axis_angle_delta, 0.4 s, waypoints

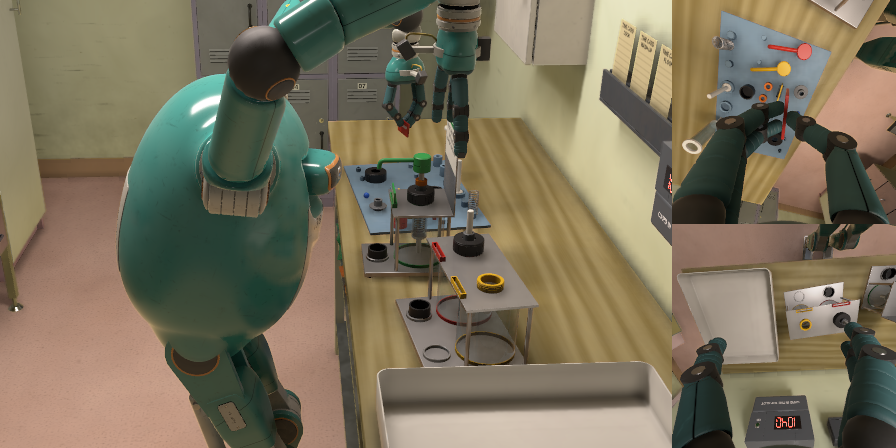R 342 -351 450, 0 0 -100, 0 100 0, 126, tips 0 -75 146, 12 74 147, -12 74 147. L 354 328 234, 1 0 -100, -94 -34 -1, 0, tips 0 10 145, 12 -7 147, -12 -8 146. Base. Camera 128 -1537 868, 3 90 -43, 100 -4 0

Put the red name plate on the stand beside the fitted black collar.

right position: 0.0 0.0 0.0
left position: -0.7 -13.0 7.6; rotation: -0.09 0.15 -0.99 3.5; gripper: 0.1; thumb: 0.0 -0.6 -0.3; index: 0.0 0.5 -0.2; middle: 0.0 0.5 -0.2
base: 0.0 0.0 0.0
